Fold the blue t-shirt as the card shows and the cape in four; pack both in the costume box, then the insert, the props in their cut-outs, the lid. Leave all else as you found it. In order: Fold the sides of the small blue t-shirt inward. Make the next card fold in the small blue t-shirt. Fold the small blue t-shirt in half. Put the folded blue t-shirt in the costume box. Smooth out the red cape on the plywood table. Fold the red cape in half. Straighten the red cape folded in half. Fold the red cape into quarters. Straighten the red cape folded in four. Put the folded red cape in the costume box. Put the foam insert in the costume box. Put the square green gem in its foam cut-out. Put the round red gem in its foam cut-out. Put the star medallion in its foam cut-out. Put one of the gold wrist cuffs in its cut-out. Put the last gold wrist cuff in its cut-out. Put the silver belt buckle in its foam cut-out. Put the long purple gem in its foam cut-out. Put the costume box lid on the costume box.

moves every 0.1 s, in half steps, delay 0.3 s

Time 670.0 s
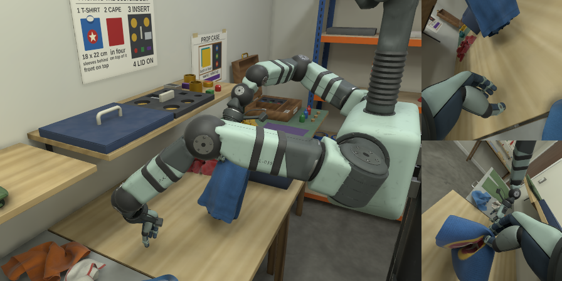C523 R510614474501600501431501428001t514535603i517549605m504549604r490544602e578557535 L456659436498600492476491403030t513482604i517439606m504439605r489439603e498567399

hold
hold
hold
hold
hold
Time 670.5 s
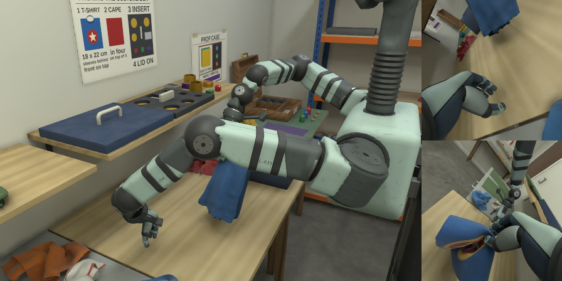C523 R510614475501600501431501428001t514535603i517549605m504549604r490544602e578557535 L456659436498600492476491403030t513482604i517439606m504439605r489439603e498567399

hold
hold
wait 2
R504496501500502502500
R505494505
R506490509498504500500
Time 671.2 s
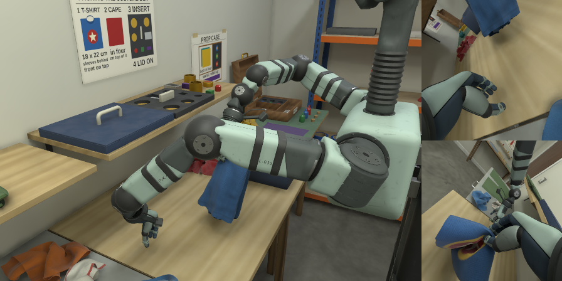C523 R510614475501600501431501428001t514535603i517549605m504549604r490544602e578557535 L456659436498600492476491403030t513482604i517439606m504439605r489439603e498567399

R509486513498506500500
R511480516498508502500
R515476522499508504500
R517474525499510504500
R518470529498512502500
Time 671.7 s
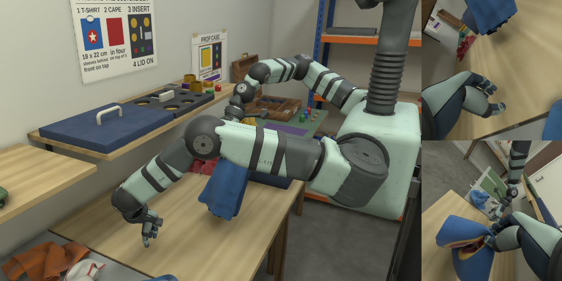C523 R511611477500600500427500431001t514535603i517549605m504549604r490544602e581556537 L456659436498600492476491403030t513482604i517439606m504439605r489439603e498567399

R519466535497514505500
R522462540497516505500
R525460544497518505500
R526460548497518505500e548502523
R528462549497520507500
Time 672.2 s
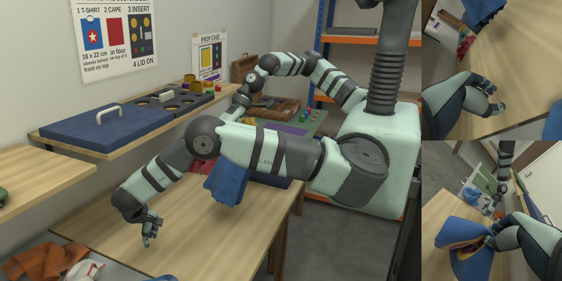C523 R516603486495600498420495441001t513535603i517549605m504549604r490544602e591554542 L456659436498600492476491403030t513482604i517439606m504439605r489439603e498567399

R529464551497520507500
R529466551497520507500
R529470551497520505500
R529474551497520505500
R529478553495520505500
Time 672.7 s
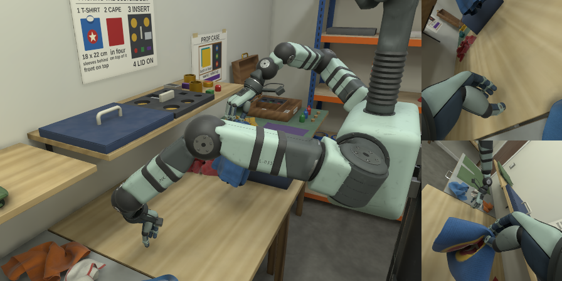C523 R522594498489599496411489455001t513535603i517549605m504549604r490544602e603554547 L456659436498600492476491403030t513482604i517439606m504439605r489439603e498567399

R527482554497520507500
R529488553499522506500
R530488555499522504500
R530490555499522504500e536520507
R530490555501524504500
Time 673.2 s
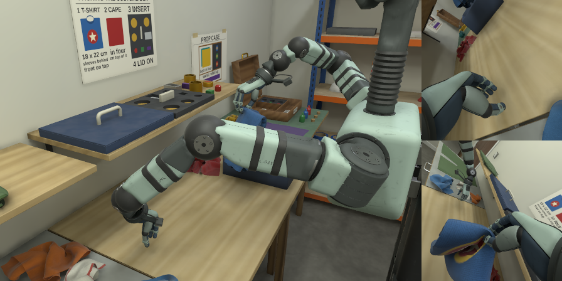C523 R530588514482598496405482476001t513535603i517549605m504549604r490544602e621557551 L456659436498600492476491403030t513482604i517439606m504439605r489439603e498567399

R530492557501524504500
R530490559501524504500m500494498
R530492559501524504500
R530492557501522504500
R532494557500522502500
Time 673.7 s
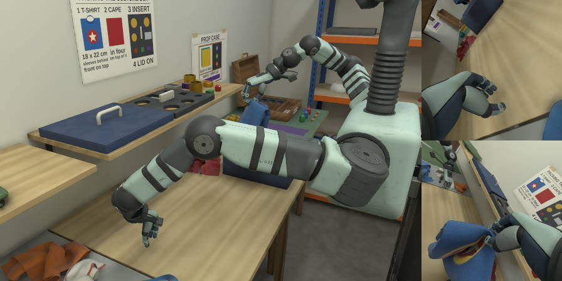C523 R537586531478598500402478497001t513535603i517549605m504549605r490544602e632561552 L456659436498600492476491403030t513482604i517439606m504439605r489439603e498567399

R532496557501524504500
R532496557501524504500
R534496556500522502500
R533498554500522502500
R535502552500520502500
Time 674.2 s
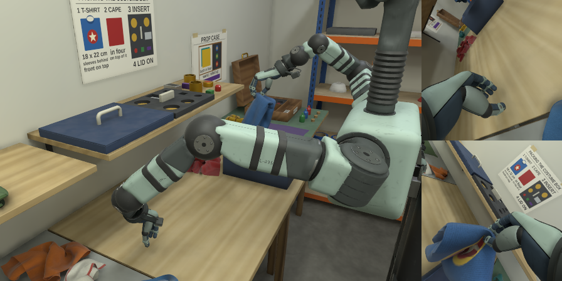C523 R544585545475597504405475516001t513535603i517548605m504549605r490544602e639565552 L456659436498600492476491403030t513482604i517439606m504439605r489439603e498567399

R536504548500518500500
R536504546502516500500
R535504540502516500500
R531506534500514500500
R528506529500512500500
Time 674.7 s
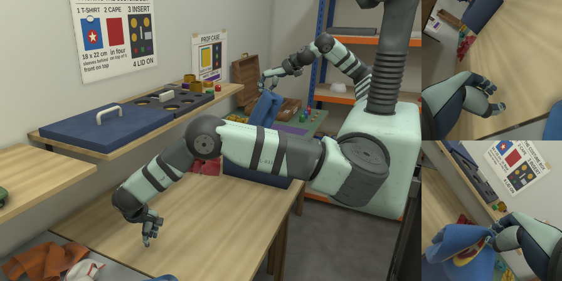C523 R555586562475597509410474535001t513535603i517548605m504549605r490544602e647571551 L456659436498600492476491403030t513482604i517439606m504439605r489439603e498567399

R526504525500512500500
R520504520500510500500
R517504515500506500500
R515502511502504500500
R510500508502504500500
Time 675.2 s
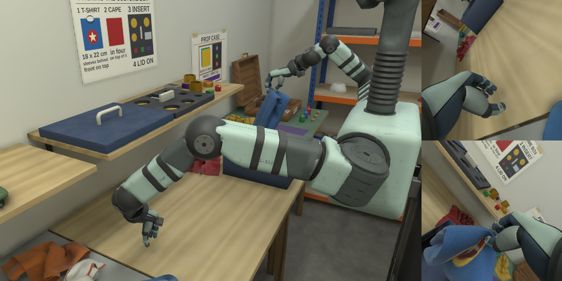C523 R562588570477597512415474545001t512535603i517548605m504549605r490544602e651575550 L456659436498600492476491403030t513482604i517439606m504439605r489439603e498567399

hold
R504498499
hold
hold
hold
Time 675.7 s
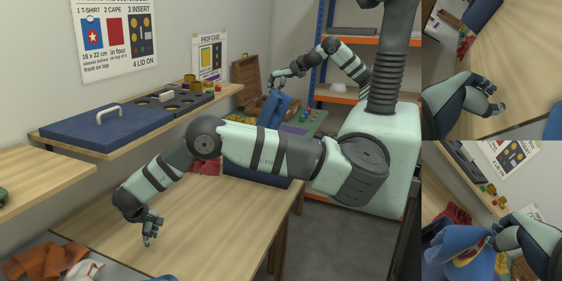C523 R564588573477597513416474547001t512535603i517548605m504549605r490544602e652576549 L456659436498600491476491403030t513482604i517439606m504439605r489439603e498567399

hold
R499498496
R499498494
hold
hold
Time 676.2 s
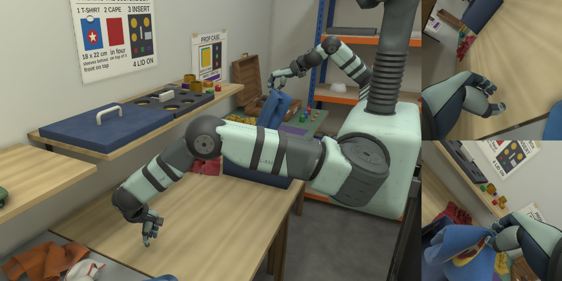C523 R564588573477597513416474547001t512535603i517548605m504549605r490544602e652576549 L456659436498600491476491403030t513482604i517439606m504439605r489439603e498567399

hold
hold
hold
hold
hold
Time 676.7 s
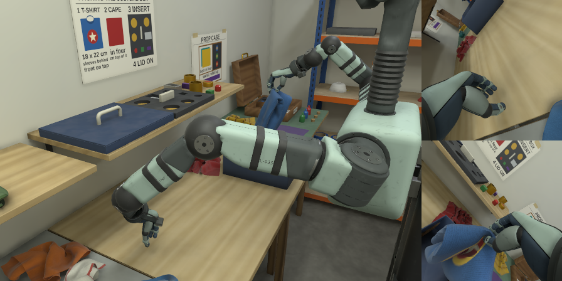C523 R564588572477597513416474547001t512535603i517548605m504549605r490544602e652576549 L456659436498600491476491403030t513482604i517439606m504439605r489439603e498567399

hold
hold
hold
hold
hold
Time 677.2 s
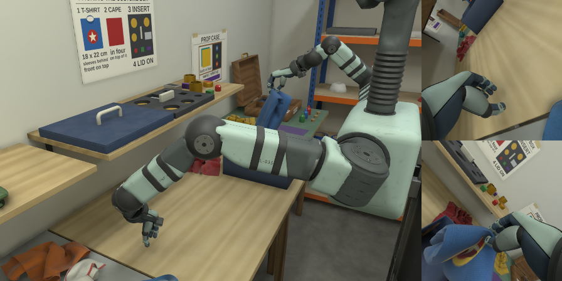C523 R564588572477597513416474547001t512535603i517548605m504549605r490544602e652576549 L456659436498600491476491403030t513482604i517439606m504439605r489439603e498567399

hold
hold
hold
hold
hold
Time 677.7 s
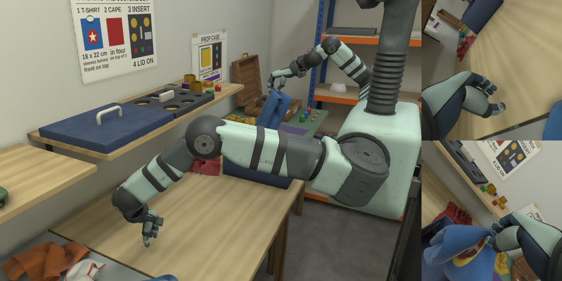C523 R564588572477597513416474547001t512535603i517548605m504549605r490544602e652576549 L456659436498600491476491403030t513482604i517439606m504439605r489439603e498567399

hold
R501500496
R503504495
R505510495498500498500
R507516494
R509522492499500496500
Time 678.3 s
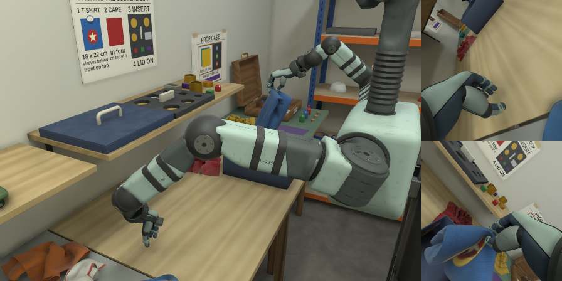C523 R564589572477597513416474547001t512535603i517548605m504549605r490544602e652576549 L456659436498600491476491403030t513482604i517439606m504439605r489439603e498567399

R511528492499500496500
R514532491497500495500
R516532489497500495500
R516532489497500495500
R518534488497500495500
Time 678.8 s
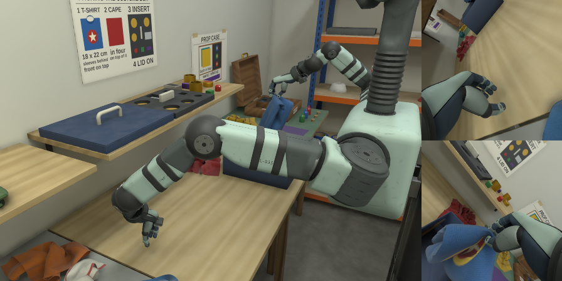C523 R566596571481598511415478548001t512535603i517548605m504549605r490544602e655579549 L456659436498600491476491403030t513482604i517439606m504439605r489439603e498567399

R518532488496500493500
R520530488496500493500
R522530485494500493500
R523532485494500491500
R523530485496500491500
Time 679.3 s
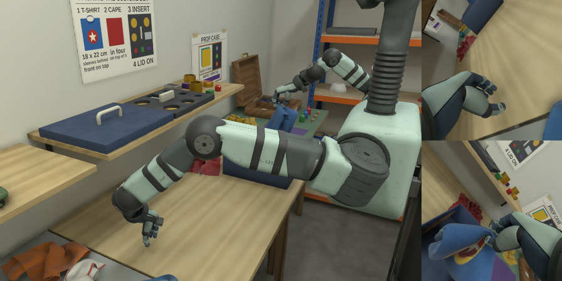C523 R571605568487599507414485548001t512535603i517548605m504549605r490544602e658583547 L456659436498600491476491403030t513482604i517439606m504439605r489439603e498567399

R523528485496500491500
R522528485494500491500
R518526488494500489500e506494499
R514524491493500487500e500484502
R509522492493500487500i500488496e495480503 Le500504500
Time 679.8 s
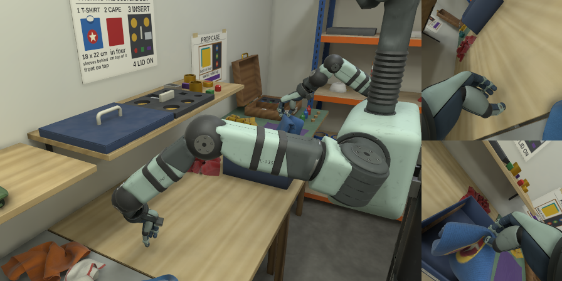C523 R577614565495600502413495549001t512535603i517548605m504549605r490544602e660586545 L456659436498600492476491403030t513482604i517439606m504439605r489439603e498567399

R505516493494500489500e491484506
R505512493494500491500t502516493e489490504
R503506495497500495500i499488495r500499500e492492502
Rm500493497e494494501
R502500498500500498500
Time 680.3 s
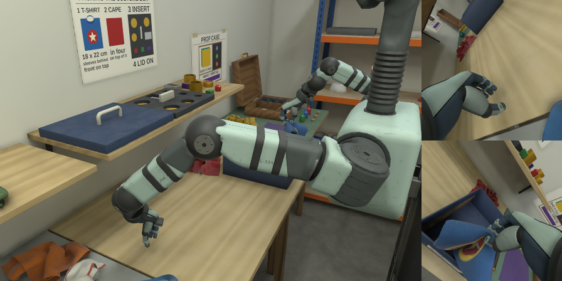C523 R580620563506600496413507549001t513535603i518548605m504549605r490544602e660582546 L456659436498600491476491403030t513482604i517439606m504439605r489439603e498567399

hold
hold
hold
hold
hold
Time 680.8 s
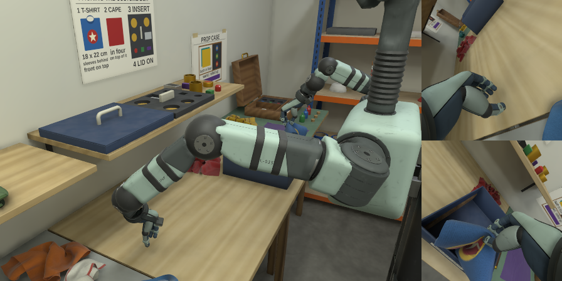C523 R580621563508600496413509549001t513534603i518547605m503548605r490543603e659582546 L456659436498600491476491403030t513482604i517439606m504439605r489439603e498567399

hold
hold
hold
hold
hold
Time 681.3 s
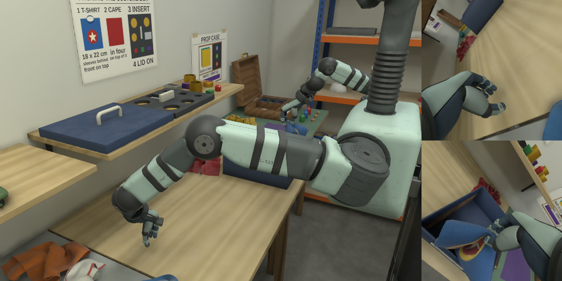C523 R580621563508600496413509548001t513534603i518547605m503548605r490543603e659582546 L456659436498600491476491403030t513482604i517439606m504439605r489439603e498567399

L502496498
Re502490500 L502490498e500494498
R502500498e505482497 L502482498e500486498
Re507478496 L502476498e498480498
Re507474496 L502470498e498476500
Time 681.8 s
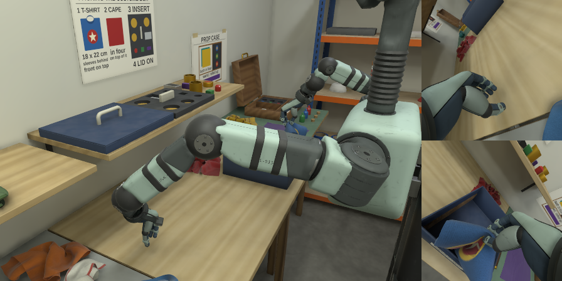C523 R580621563508600496413509549001t513534603i518547605m503548605r490543603e659581546 L456658436498600491476491403030t513482604i517439606m504439605r489439603e498566399

Re507470496 L502466498e500472500
Re505470497 L502462498e500468500
Re505466497 L502460498e500464500
Re505460497 L502460498e498464500
Re505462497 L502462498e498468500
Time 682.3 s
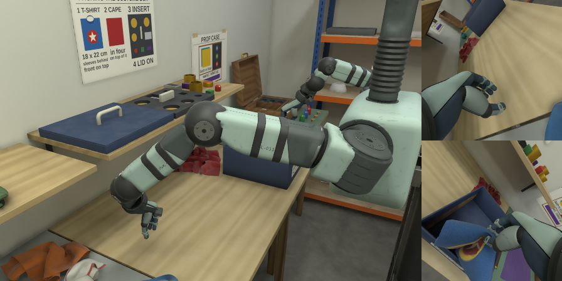C523 R580621563508600496413509548001t513534603i518547605m503548605r490543603e662574545 L456650436498600492476491403030t513482604i517439606m504439605r489439603e498558399

R502498498e504468497 L502464498e500470500
Re500474500 L502470498e500476500
R502496498e500478500 L502476498e498482500
Re498484500 L502482498e498488500
hold
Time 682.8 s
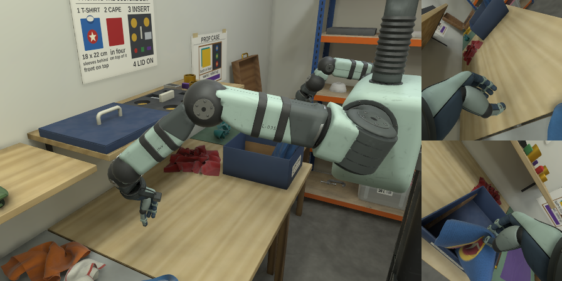C523 R580621563508600496413509548001t513534603i518547605m503548605r490543603e663564544 L456640436498600491476491403030t513482604i517439606m504439605r489439603e498548399

hold
hold
hold
hold
hold
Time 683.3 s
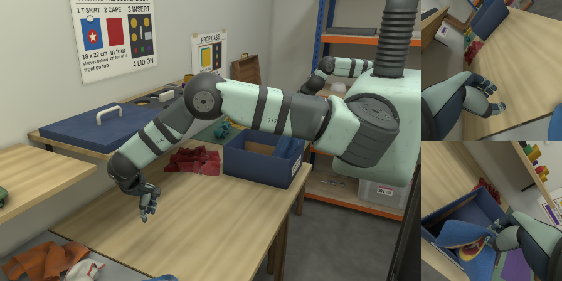C523 R580621563508600496413509548001t513534603i518547605m503548605r490543603e664562544 L456638436498600492476491403030t513482604i517439606m504439605r489439603e498546399

hold
hold
hold
hold
hold
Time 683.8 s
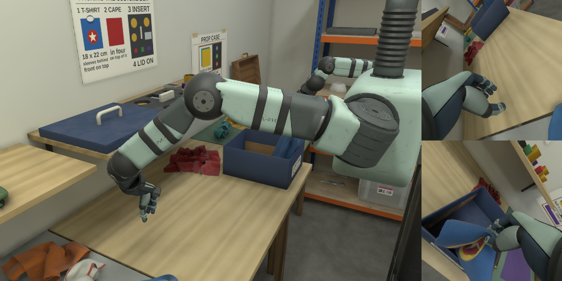C523 R580621563508600496413509548001t513534603i518547605m503548605r490543603e664562544 L456638436498600492476491403030t513482604i517439606m504439605r489439603e498546399

R500498498500500498500
R500498498497500495500
R502498498494500489500
R502498498491500486500
R500498498490500482500
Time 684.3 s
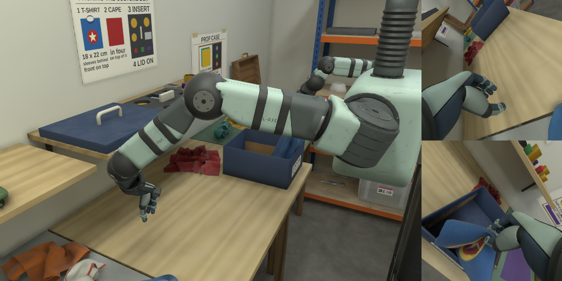C523 R580621563509600495413510548001t513534603i518547605m503548605r490543603e663562544 L456638436498600492476491403030t513482604i517439606m504439605r489439603e498546399

R500498498489500478500
R501498496487500476500
R501498496487500476500
R499500494490498482500e453480518 Le500504500
R502498498493498485500e467470509
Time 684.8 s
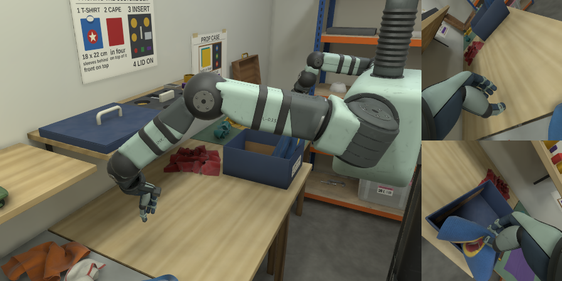C523 R581621563527595484417531546001t513534603i518547605m503548605r490543603e651561550 L456638436498600491476491403030t513482604i517439606m504439605r489439603e498546399

R504494501495500487500
R506498499493502487500e469476506 L504498497
R504500497491500486500
R500498498490500482500e448462506
R499500496490500480500
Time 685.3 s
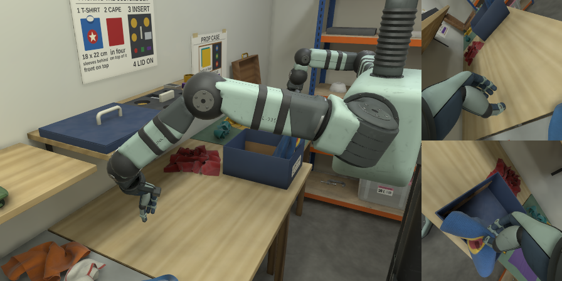C523 R582621562540589478422546543001t513534603i518547605m503548605r490543603e643556553 L456638436498600491476491403030t513482604i517439606m504439605r489439603e498546399

R500498498490500482500e449464502
R503500495493500485500
R504498497496500493500
R504498497497500496500
hold
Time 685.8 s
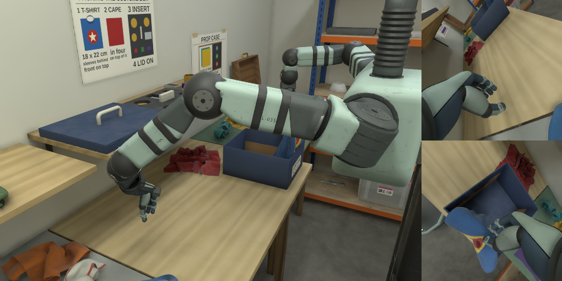C523 R582620562555578470432563538001t513534603i518547605m503548605r490543603e631547554 L456638436498600491476491403030t513482604i517439606m504439605r489439603e498545399

hold
hold
hold
hold
hold
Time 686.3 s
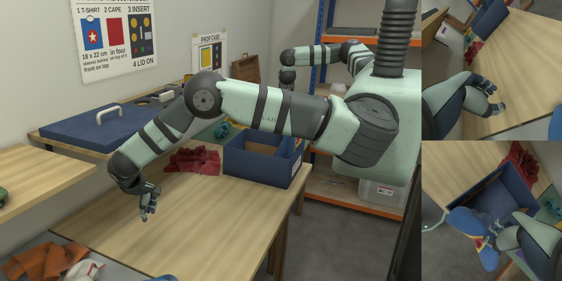C523 R582620562556577469433564537001t513534603i518547605m503548605r490543603e629547554 L456638436498600491476491403030t513482604i517439606m504439605r489439603e498545399

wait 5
R500502498e491486498
R498504500
R494508501
R491514504
R485520507e469486498
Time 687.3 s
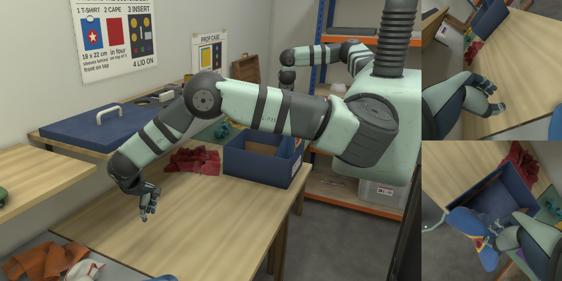C523 R582621562556577469433564537001t513534603i518547605m503548605r490543603e629546554 L456638436498600491476491403030t513482604i517439606m504439605r489439603e498545399

R482524510e461484498
R476522511502500500500
R472524512
R468522515
R467518517
